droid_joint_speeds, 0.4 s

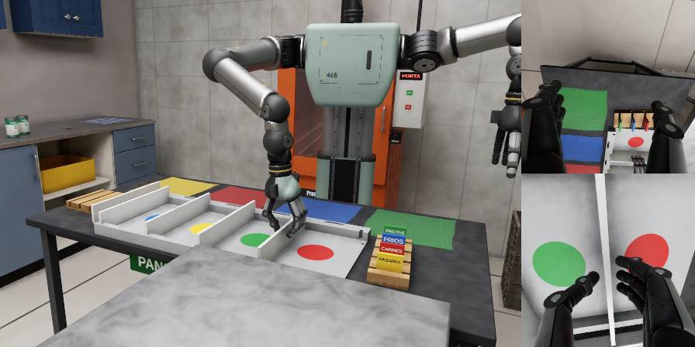R joints 83 26 -108 82 -63 -1 68, 561 -124 53, 1 10 -99, 21 97 10, 24, tips 0 -22 145, 23 20 147, 0 20 146, -23 19 146. L joints 127 66 -132 110 -77 11 -62, 466 409 238, 1 -1 -100, 98 -20 1, 126, tips 0 76 145, 23 -74 147, 0 -74 147, -23 -74 147. Torso joints 814. Base. Camera 1557 53 460, -94 -23 -25, -24 97 1

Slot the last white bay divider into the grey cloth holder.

[0.09, 0.04, 0.06, 0.10, -0.11, 0.03, 0.06, 0.80, 0.000, 0.000, 0.000, 0.000, 0.000, 0.000, 0.000, 0.000, 0.000, 0.000, 0.000, 0.000, 0.00, 0.00, 0.00, 0.00, 0.00, 0.00, 0.00, 0.00, 0.000, 0.000, 0.000, 0.000, 0.000, 0.000, 0.000, 0.000, 0.000, 0.000, 0.000, 0.000, 0.000, 0.000, 0.000, 0.000]
